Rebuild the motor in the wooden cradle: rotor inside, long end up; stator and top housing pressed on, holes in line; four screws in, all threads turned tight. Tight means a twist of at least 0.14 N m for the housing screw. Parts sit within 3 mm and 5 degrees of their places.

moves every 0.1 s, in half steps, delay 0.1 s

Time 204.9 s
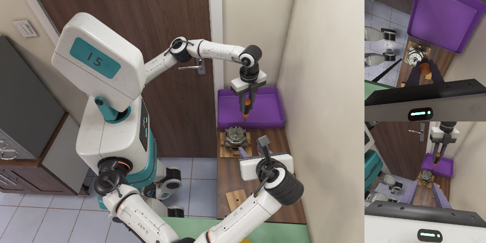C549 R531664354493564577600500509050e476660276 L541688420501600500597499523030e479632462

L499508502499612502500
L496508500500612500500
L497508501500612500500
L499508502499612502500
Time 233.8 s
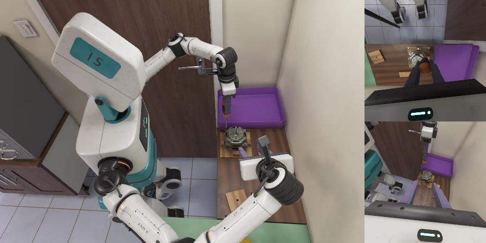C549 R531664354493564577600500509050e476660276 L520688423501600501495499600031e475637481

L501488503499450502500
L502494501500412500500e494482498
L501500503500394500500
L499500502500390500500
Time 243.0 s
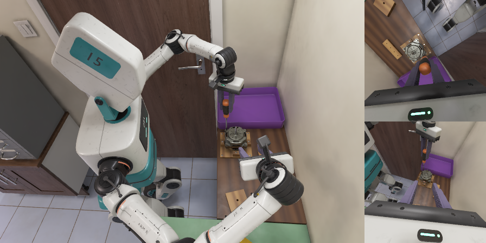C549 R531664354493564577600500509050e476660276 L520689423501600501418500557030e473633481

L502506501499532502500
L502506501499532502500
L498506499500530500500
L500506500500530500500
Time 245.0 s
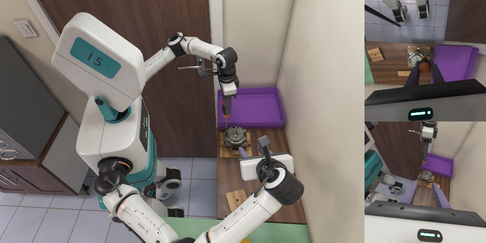C549 R531664354493564577600500509050e476660276 L521689423500600500491500600031e475636480

hold
R498500499502500501495 L500496500
R494502499507500499500 L500480500
R486506496514502497500 L497462497497500501500
R476510494523504497500 L483456473490496502500
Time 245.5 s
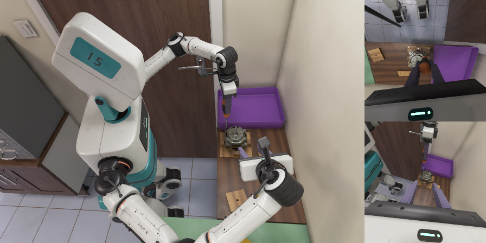C549 R530664354494561579600499508049e474662273 L521686423500600500491500600031e475635480

R469510491532504496500 L467460449481492503500
R467510490535506495500 L458466425474490504500
R465510490536506496500 L455468411468490504500
R465510490536504496500 L463470404465488505500e502500496
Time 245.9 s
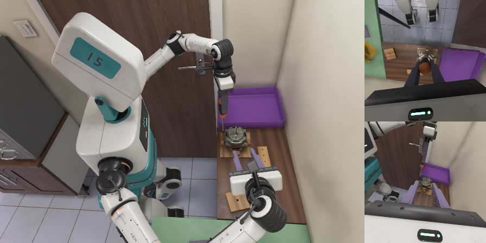C549 R523667352499541591600495503045e459671262 L514677410499599484485515598031e474634480

R465510490536504496500 L478470399465488507500e503502493
R465510490536504496500 L488470397465488507500
R466510488536504496500 L496470396465488507500
R466510488534504497500 L499472402465488505500
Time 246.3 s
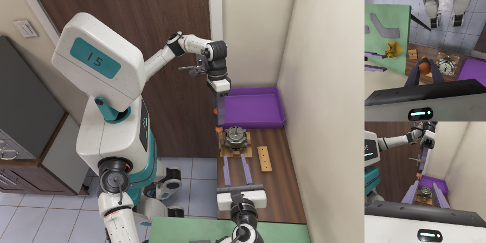C549 R516669349503514599600493498045e443673255 L510671388498591459476539589031e476635476

R470508489530504496500 L497472410468488504500
R477506492523502497500 L499478432475492502500
R485504494516502498500 L503484453484490506500
R493502497509500499500 L501494477492464525500
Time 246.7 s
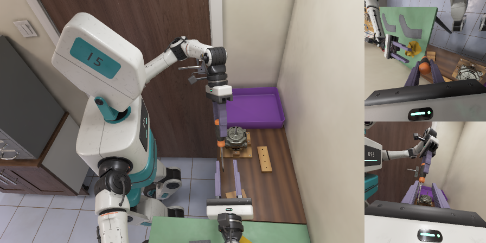C549 R510671347507493600599492493045e435670253 L510665370500581441468555577031e479637472

R496500498 L499498493497436547500e491480507
L501498503500426556500
L500498500502424557500
L498500499502424557500
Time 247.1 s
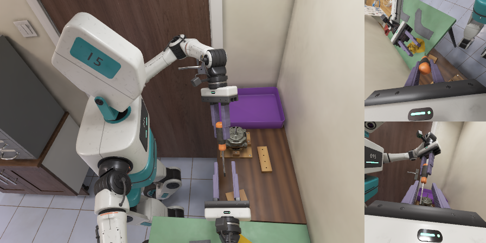C549 R509671347507491599599492493045e435670253 L510665368500579439421537549031e477633473

L498500499502424557500
L501500503501424559500
L502500501501424559500e487474499
L500498500502424557500
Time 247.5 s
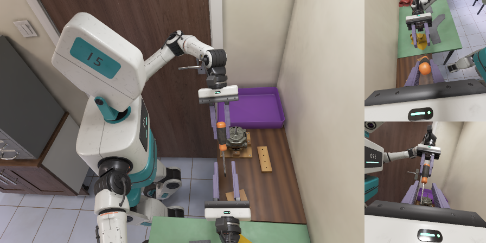C549 R509671347506491599599492493045e435670253 L510665368500579439400495494031e474628473

L500498500502424557500
L501500503501424559500
L502500501501424559500
L500500500502424557500e483468493
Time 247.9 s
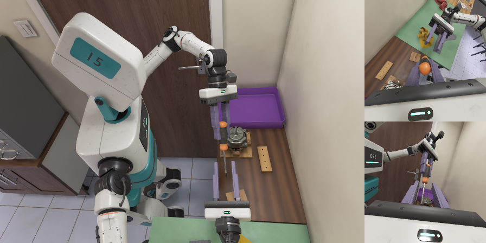C549 R509671347506491599599492493045e435670253 L510665368500579439431456443031e471623473

L499498497503424558500
L499498497503424558500
L502500501501430553500
L501500503501456533500
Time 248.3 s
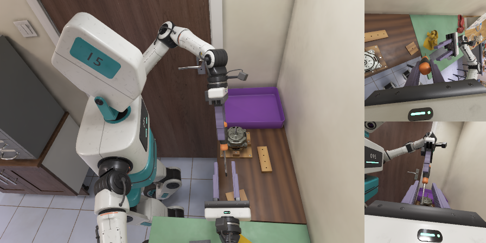C549 R509671347506491599599492493045e435670253 L510665368500580439496439420031e468616471

L498500504500484511500
L497500501
L500500500500500500500
hold
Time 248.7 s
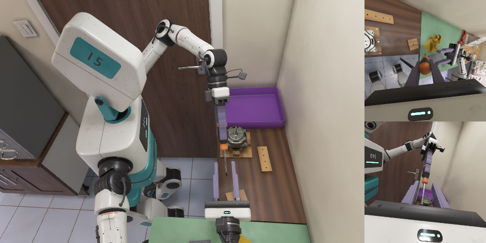C549 R509671347506491599599492493045e435670253 L510665368500579439513440421031e467616471

hold
hold
R500498515
R502496531500502500500
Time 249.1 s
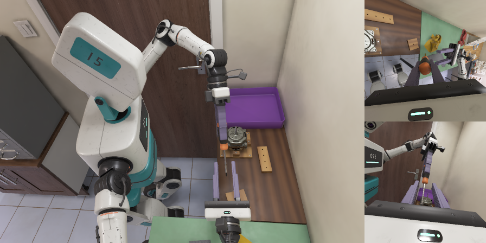C549 R509671347507491599599492493045e436670253 L510665368500580439513440421031e467616471

R503494543 L500498500
R504494547
R504494547
R503496543
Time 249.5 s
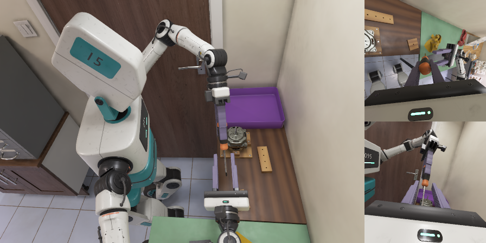C549 R510669357507491599599492492045e439675254 L510665368500580439513440421031e467616471

R504498536
R503498528
R502498516
R500500504
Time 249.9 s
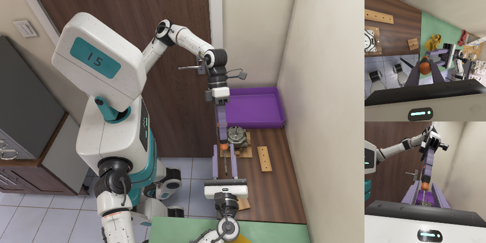C549 R510669364507491599599492492045e443678256 L510665368500580439513440421031e467616471

hold
R501500498500500500460
R500500500500500500460 L500500500
R500500500500500500460
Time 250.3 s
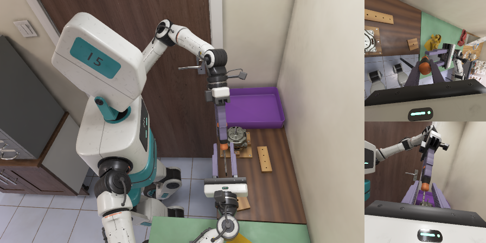C549 R510669364507491599599492492045e443678256 L510665368500580439513440421031e467616471

R500500500500500500463
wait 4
L500500500500500500529
hold
hold
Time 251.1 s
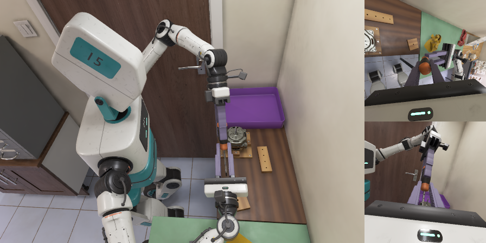C549 R510669364507491599599492492026e443678256 L510665368500579439513440421031e467616471

hold
hold
hold
L500494504
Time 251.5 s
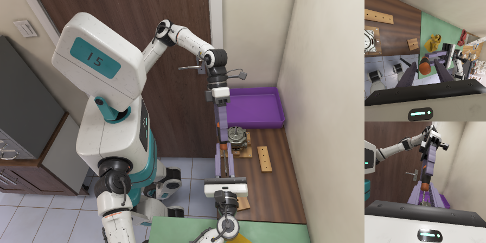C549 R510669364507491599599492492026e443678256 L510665368500579439513440421060e467616471

L500480515
L501462529
L502446542
R507506505498502499500 L502440546
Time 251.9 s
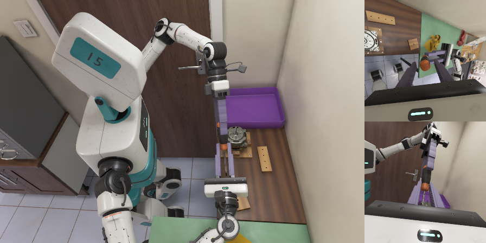C549 R510669364507491599599492492026e443678256 L510657374500579439513440421060e465614474

R521520511494502499500 L500440546
R537536520487504501500e533510514 L501450539
R553552529480504500500e548510520 L503464529
R566562535475506498500e559516530 L500478515
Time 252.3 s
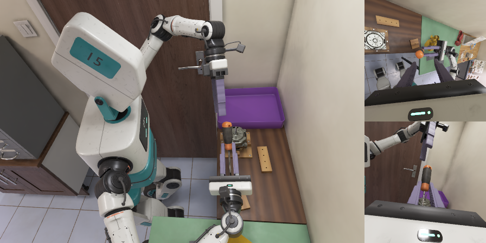C549 R518676369509500600599490491026e450680259 L510646383500579439513440421060e461613477

R572566535474508500500e560512532 L499492506
R572568535472508499500
R571568537472508499500 L500500500
R574568536472508499500
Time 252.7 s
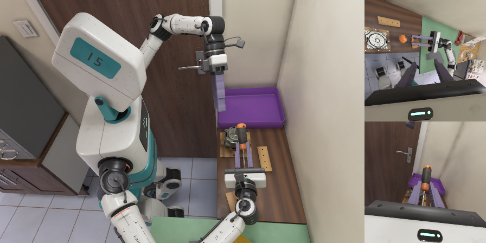C549 R533691377514520597599487489026e463682268 L510645384500580439513440421060e461612478

R574568536472508499500
R572570535472508499500
R573570533472508499500
R573568533473508497500
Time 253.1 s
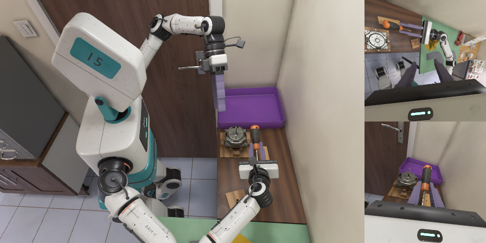C549 R549707386518539590598484487026e477681280 L510645383500580439513440421060e461612477

R573568533473508497500
R573568533472510499500
R573566533472510499500
R569564532473508497500
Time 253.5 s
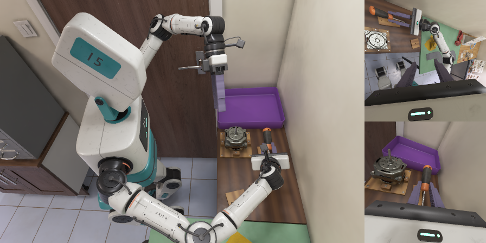C549 R565721394524557579597479486026e488679297 L510645383500580439513440421060e461612477

R561558530477506497500
R549550528483506499500
R537542526489504500500
R525534528
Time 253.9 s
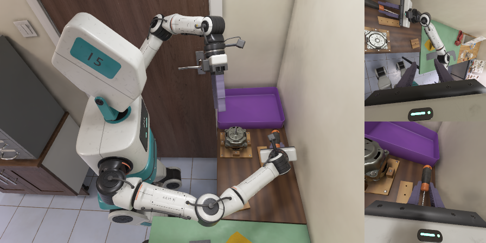C549 R576733400526566570596477486026e494679316 L510645384500580439513440421060e461612477

R515528526498502499500
R508522521
R506516516
R504510511
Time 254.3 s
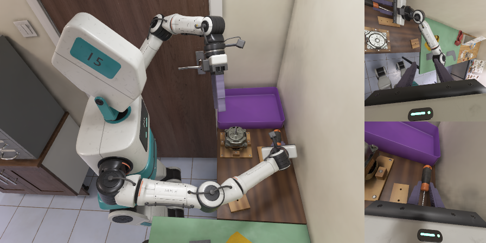C549 R578738405527567569596476486026e494681324 L510645383500580439513440421060e461612477

hold
hold
hold
R500498500500500500513
hold
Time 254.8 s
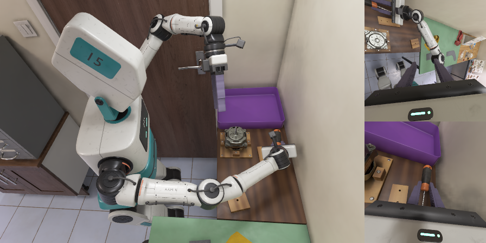C549 R578738406527567569596476486026e494681325 L510645383500579439513440421060e461612477

R500500500
hold
R499498497
R495486487
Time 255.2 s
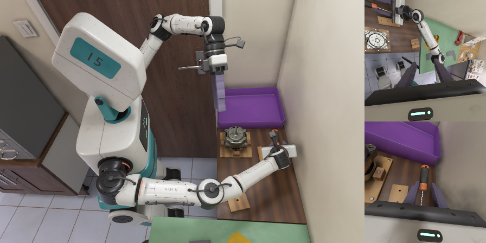C549 R578738406527567569596476486039e494681325 L510645384500579439513440421060e461612478

R490472472
R482462462
R473452460
R463436465e487460423
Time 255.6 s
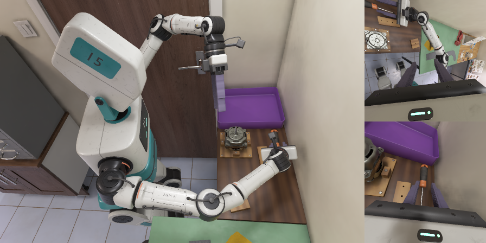C549 R575730398528567569596476485039e493677311 L510645383500579439513440421060e461612478

R453428467e483452423
R452424471e481454433
R455430474e479458443
R465446481 Le496496498
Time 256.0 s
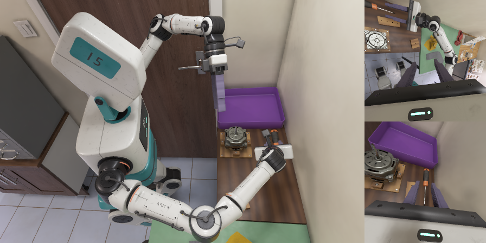C549 R565714391528567569596475485039e489667296 L510645383500579439513440421060e461612478

R475464487
R487482494
hold
hold
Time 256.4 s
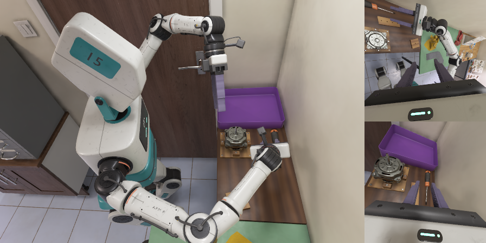C549 R562709389527567569596476485039e488664292 L510645383500579439513440421060e461612477

hold
hold
hold
hold
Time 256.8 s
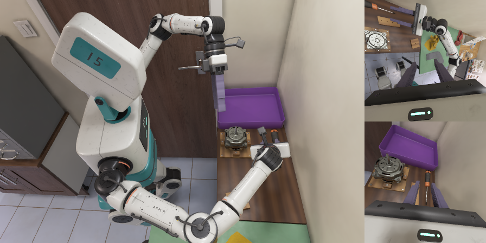C549 R562709389527567569596476486039e488664292 L510645383500579439513440421060e461612477

hold
hold
hold
hold
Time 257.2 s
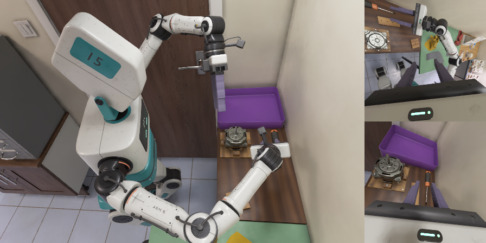C549 R562709389527567569596476486039e488664292 L510645383500579439513440421060e461612477

done
